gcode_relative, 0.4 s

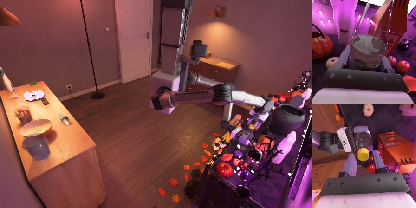R 632 2 230, 0 0 -100, 93 -37 0, 43. L 640 -1 93, 91 -42 0, -42 -91 0, 60. Base. Camera 416 -1041 896, -37 75 -55, 88 47 5

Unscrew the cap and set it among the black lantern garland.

T1 G91 G1 X0.5 Y-0.1 Z-9.8
T2 G91 G1 X0.0 Y0.0 Z0.0 A0.0 B0.0 C0.0 S55.9
